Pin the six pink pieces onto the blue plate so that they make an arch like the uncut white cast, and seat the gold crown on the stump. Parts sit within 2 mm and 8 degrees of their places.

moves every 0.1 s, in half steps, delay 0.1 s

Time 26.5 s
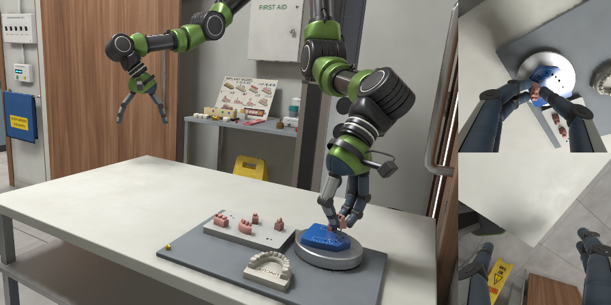C513 R432549543500600500402500478126t500425646i512574647m488574647e480468590 L555568400500600501414501449010t500515645i512488647m488487646e563494492

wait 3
L502498502
hold
hold
L502502502
L502506502
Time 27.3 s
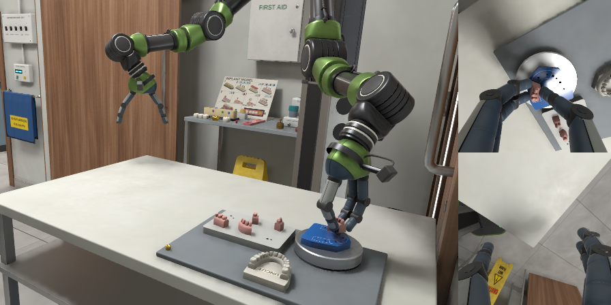C513 R432549543500600500402500478126t500425646i512574647m488574647e480468590 L555569400500600501414501449010t500515645i512488647m488487646e563494492

L501510504
L501508504
hold
hold
hold
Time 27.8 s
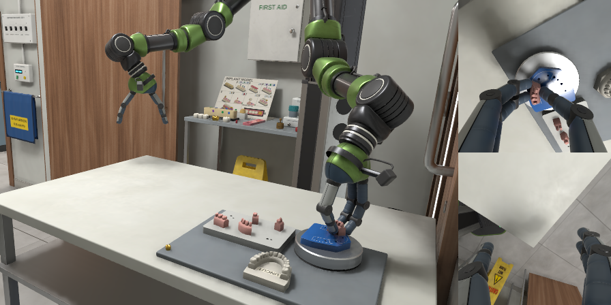C513 R432549543500600500402500478126t500425646i512574647m488574647e480468590 L555570400500600501414501449010t500515645i512488647m488487646e563494492

Li500502499
Lt500499500i500501500m500501500
Lt500501500i500499500m500499500
Lt500502500i500498500m500498500
Lt500504500i500496500m500496500
Lt500504500i500496500m500496500
Li500495500m500496500
